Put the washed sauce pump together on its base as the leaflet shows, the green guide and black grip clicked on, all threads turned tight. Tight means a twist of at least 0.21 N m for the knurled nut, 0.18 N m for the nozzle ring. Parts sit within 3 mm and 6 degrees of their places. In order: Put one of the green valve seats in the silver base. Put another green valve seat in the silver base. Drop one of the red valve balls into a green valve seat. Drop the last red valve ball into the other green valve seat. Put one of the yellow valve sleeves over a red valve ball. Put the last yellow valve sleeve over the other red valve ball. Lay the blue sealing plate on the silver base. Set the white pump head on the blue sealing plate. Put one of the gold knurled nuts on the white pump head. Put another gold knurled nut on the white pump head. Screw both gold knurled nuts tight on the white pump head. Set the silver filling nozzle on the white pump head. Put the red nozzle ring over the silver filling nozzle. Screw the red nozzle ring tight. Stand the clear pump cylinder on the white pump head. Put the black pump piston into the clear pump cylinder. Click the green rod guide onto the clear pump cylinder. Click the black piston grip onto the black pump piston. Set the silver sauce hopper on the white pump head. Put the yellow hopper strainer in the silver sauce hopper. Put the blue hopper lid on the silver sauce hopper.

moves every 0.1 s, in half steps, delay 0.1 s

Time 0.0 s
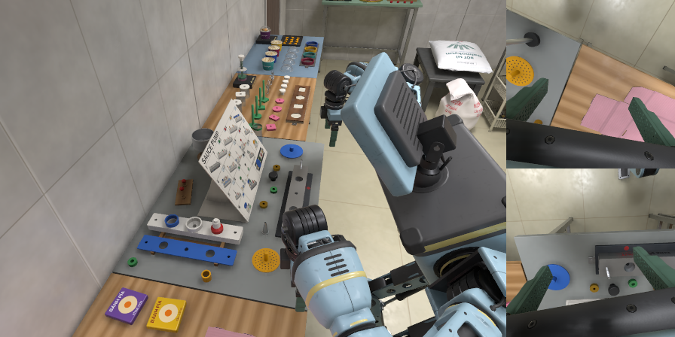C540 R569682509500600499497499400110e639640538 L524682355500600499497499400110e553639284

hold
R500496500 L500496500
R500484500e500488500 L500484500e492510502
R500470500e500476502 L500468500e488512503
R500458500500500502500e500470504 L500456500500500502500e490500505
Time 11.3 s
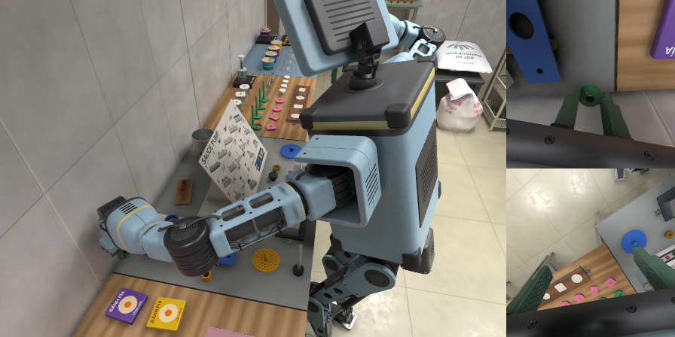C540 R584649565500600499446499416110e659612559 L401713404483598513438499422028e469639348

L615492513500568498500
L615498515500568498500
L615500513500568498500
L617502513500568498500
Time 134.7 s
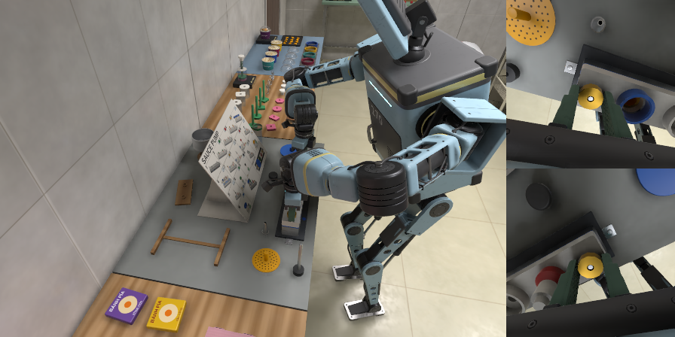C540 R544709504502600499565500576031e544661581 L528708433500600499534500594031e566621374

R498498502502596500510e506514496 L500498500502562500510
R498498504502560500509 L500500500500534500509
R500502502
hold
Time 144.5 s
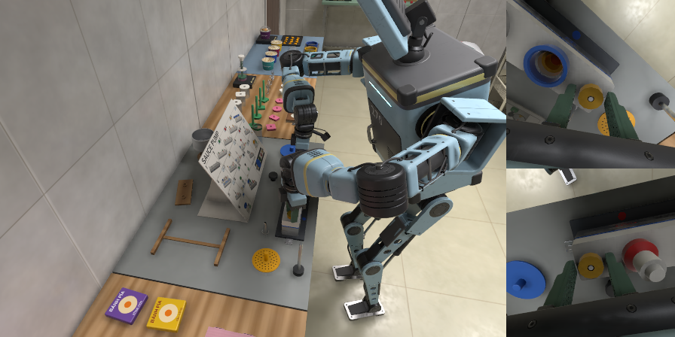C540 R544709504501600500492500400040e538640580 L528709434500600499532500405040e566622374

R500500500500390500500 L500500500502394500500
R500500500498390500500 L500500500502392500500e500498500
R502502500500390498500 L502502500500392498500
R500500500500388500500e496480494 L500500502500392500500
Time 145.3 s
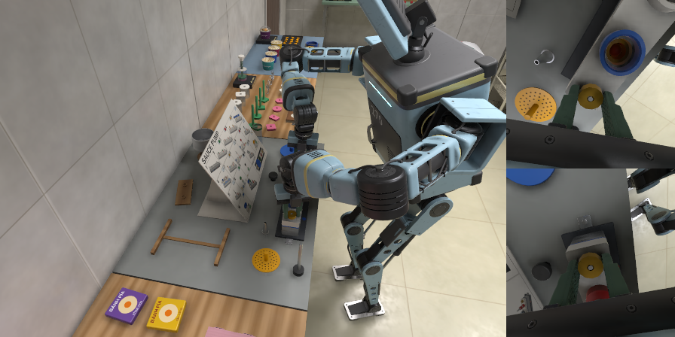C540 R544709504501600500598499481031e536633578 L528709433500600500599500516031e567623373

hold
R500502500500500500491
hold
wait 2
R500502500500548500500 L500502500500548500500e498494504
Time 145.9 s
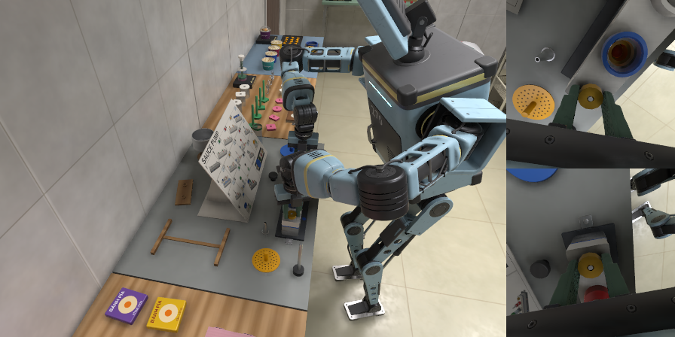C540 R544709504501600500598499482031e536633578 L528709433500600500598500518031e567623373

R500502500500594500500 L500502500500594500500
R500502500500612500500 L500502500500612500500
R500502500502612500500 L500502500500612500500e498498502
R500502500502614500500 L500502500500614500500
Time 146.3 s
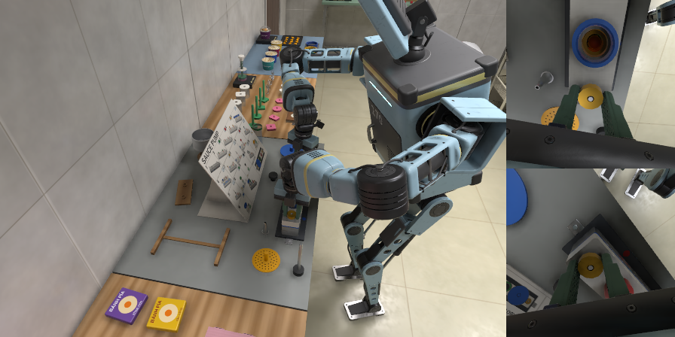C540 R544709504502600500568499427031e537635579 L528709433500600500590500455031e567623374

R500502500502614500500 L500502500500614500500e498496502
R500500500502614502500 L500502500500614502500
R500500500502614502500e502512500 L500502500500612502500e500498500
R500500500502614500500 L500502500500612500490
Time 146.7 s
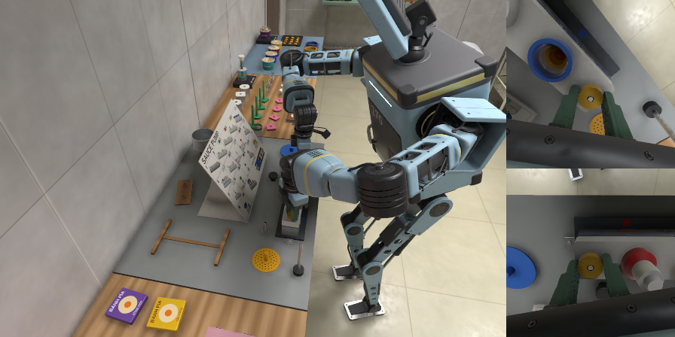C540 R544710504501600500481500402031e538640580 L528709433500600500517500401031e566622374

R500500500502612500500 L500502500500614500500e498498502
R500500500502612500500 L500502500500614500500
R500500500502614500500 L500502500500612500500e500498500
R500500500502614500500 L500502500500612500500
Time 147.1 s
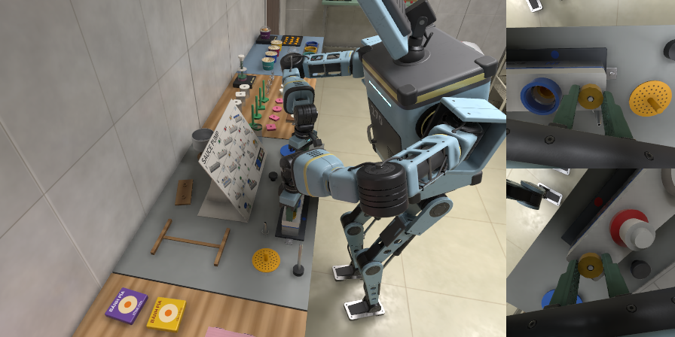C540 R544710504501600500414501448031e539644581 L528709433500600500438500422031e566622374

R500500500502612500500 L500502500500612500500e500498500
R500500500502612500500e504514500 L500500500500612500500
R500500500500612500500 L500500500500614500500
R500500500500614500500 L500500500500614500500
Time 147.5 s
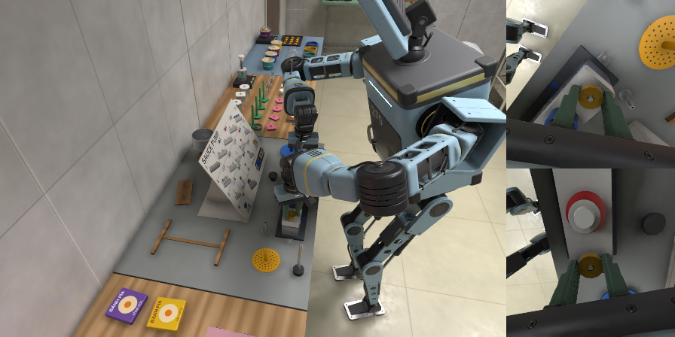C540 R544710504501600500402501519031e540647581 L528709433500600500401500483031e566621374

R498500500502612500500 L500500500500612500500e498498502
R498500500502614500500 L500500500500612500500
R498500500502614502500e504518500 L500500500500612500500e498496502
R498500500502612502500 L500500500500612500500
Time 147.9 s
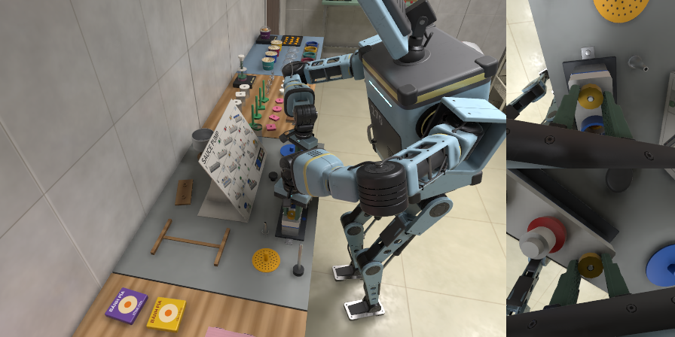C540 R544710504502600500448501586031e541652581 L528709433500600500421500562031e566621374

R498500500502612502500 L500500500500612500500e500498500
R498500502502614502500 L500500500500614500500
R498500502502612502500 L500500500500614500500e500498500
R498500502502612500500 L500500500500612500500
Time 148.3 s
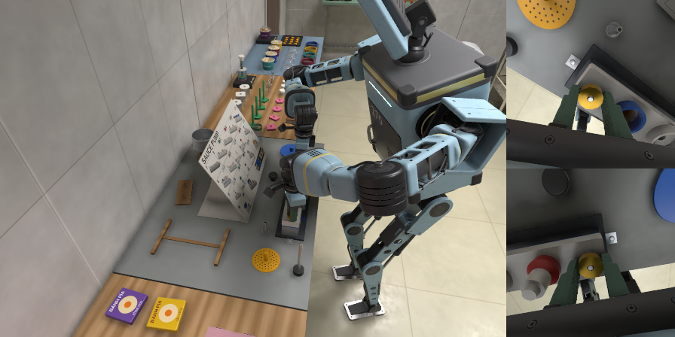C540 R544710504502600499538500592031e543658581 L528709433500600500504500600031e566621374

R498500502504610500500e508518496 L500500500500608500500e500496500
R498500502504608500500 L500500500500588500500
R498500502502598500510 L500500500500562500510
R498500502502560500509 L500500500500534500509
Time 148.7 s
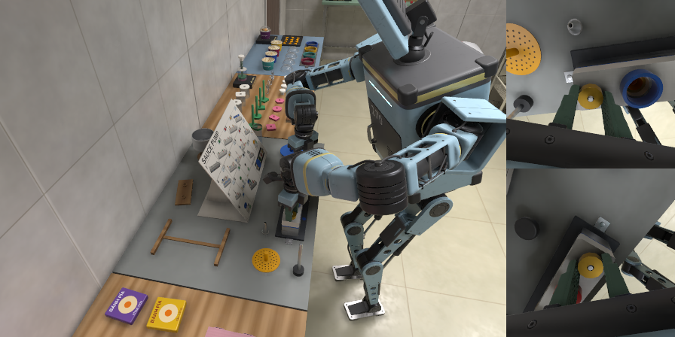C540 R544710504501600500589499546033e545661581 L528709433500600500559500580031e566621375

hold
hold
hold
R500500500500500500500
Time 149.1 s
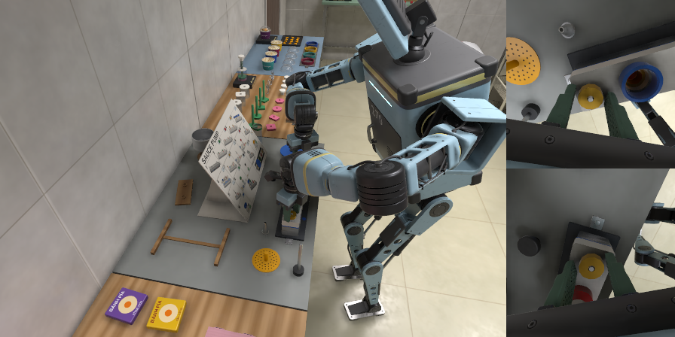C540 R544710504501600500595499530040e546663581 L528709433500600499567500574040e566621374

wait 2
R502500500500454500500 L500500500500460500500e500496500
R502500500500410500500 L500500500500420500500
R500500500500394498500 L500500502500404500500
R500500500500392498500e488472503 L500502500500402500500e500500500
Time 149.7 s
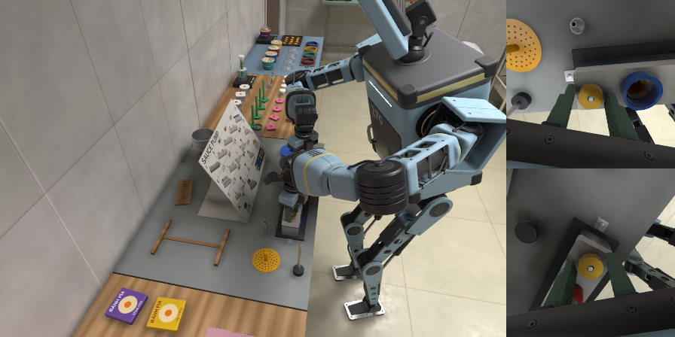C540 R544710504501600501575499566040e544660581 L528709433500600500535500594040e566621374

R500500500498390500500 L500500500500402500500
R500500500498390500500 L500500500500404500500
R500500500500392498500 L500500500500404500500e500500500
R500500498500392498500 L500500500500404500500
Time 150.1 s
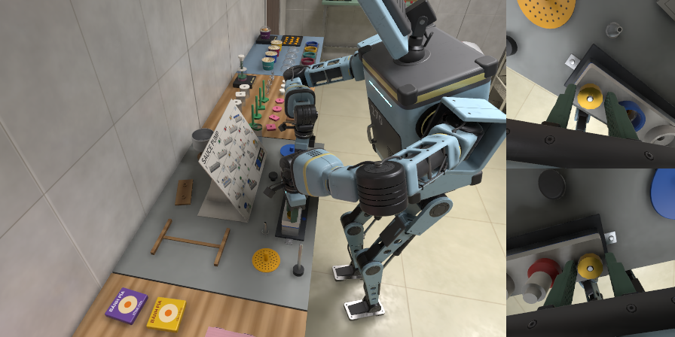C540 R544710504501600500514499599040e543656581 L528709434500600500473500596040e566621374

R500500500498392500500 L500500500500402500500
R500500500498392500500e492474500 L500500500500402500500e500500500
R500500500500392500500 L500500500500404500500
R500498498498392498500 L500500500500404500500e498498502
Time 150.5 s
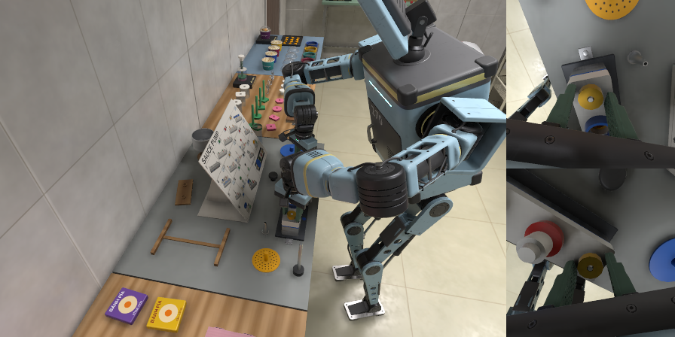C540 R544710504501600500438501579040e541651581 L528709433500600500416500554040e566622374

R500500500498390498500 L500502500500402498500
R498500500498390500500 L500498500500408500500
R500500500500392500500 L500498500500442500500
R502500500500392500500e494476496
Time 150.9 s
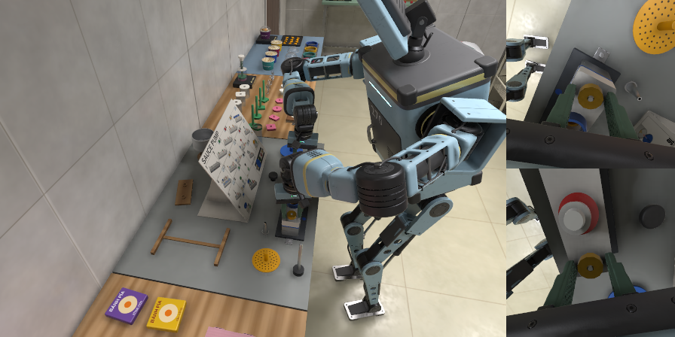C540 R544710504501600500400501510040e540647581 L528709434500600500401500487040e566622374

R500500500500390500500
R500500500500390498500
R500500500500392498500
R500500500498392498500
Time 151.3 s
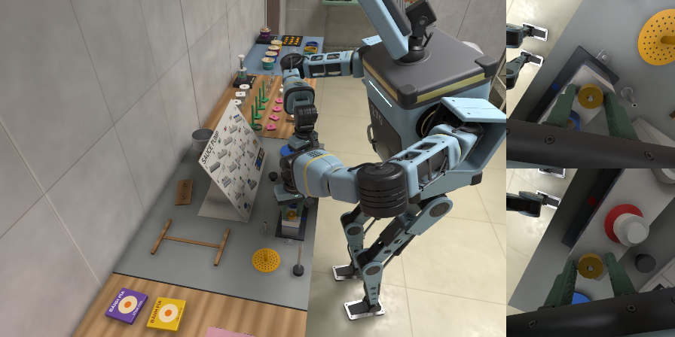C540 R544710504502600501431502428040e538642580 L528709434500600500402500478040e566622374

R500500500498392500500e496478498
R500500500500392500500
R500498498500392500500
R500500500500392498500
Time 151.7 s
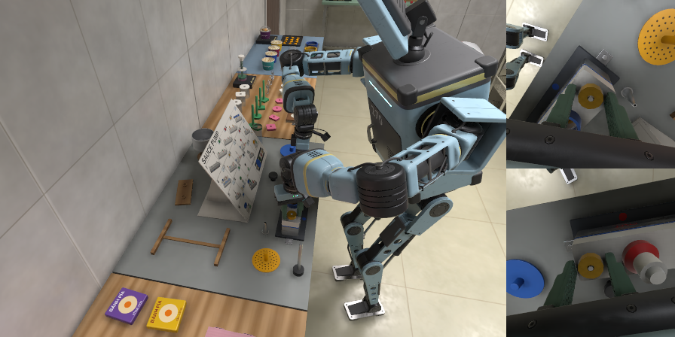C540 R544710504501600500494501400040e537639579 L528709434500600500402500479040e566622374

R500500500498392498500
R500500500498390498500
R500500500500390500500e496480494
R500500500500398500484 L500500500500498500484
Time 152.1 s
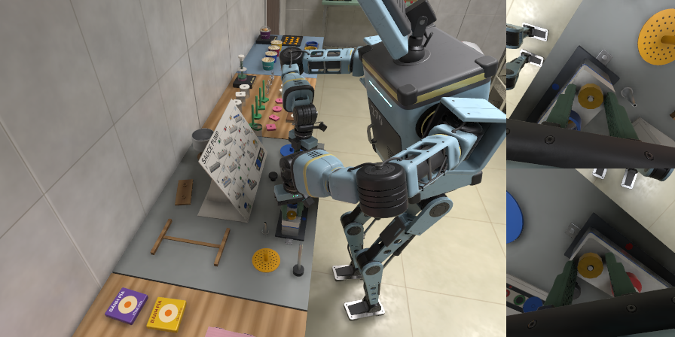C540 R544710504502600500575499434040e537635578 L528709434500600500402500479040e566622374

R500500500500432500500 L500502500500494500500
R500502500500468500500 L500502500500492500500
L500502500500494500500
hold
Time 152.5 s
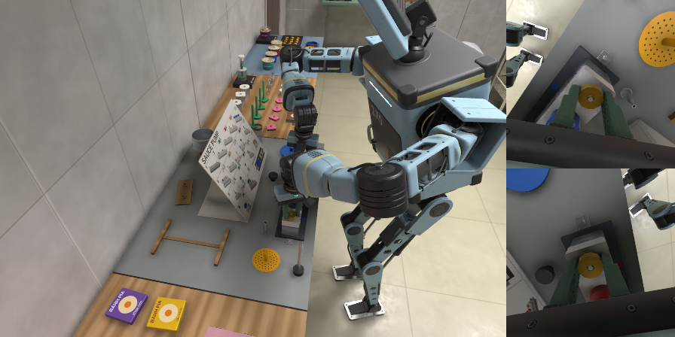C540 R544710504502600501596499471031e536633578 L528709434500600500403500475031e566622374

R500502500500500500490
L500502500500500500490
hold
hold
R500502500500548500500 L500502500500546500500e498494502
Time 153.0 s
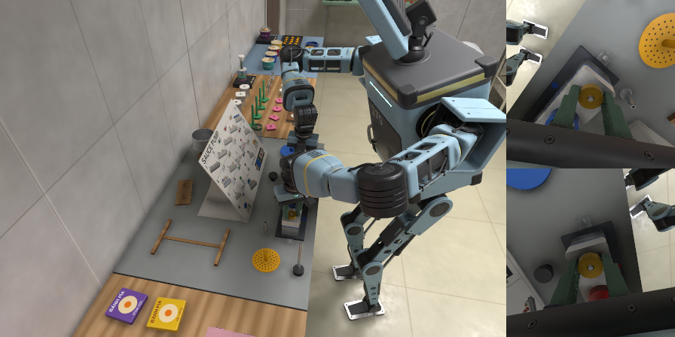C540 R544710504502600501596499472031e536633578 L528709434500600500403500474031e566622374

R500502500500594500500 L500502500500592500500
R500502500500612500500 L500502500500612500500e500496500
R500502500500614500500 L500502500500612500500
R500502500502616500500e502512502 L500502500500614500500e500498502
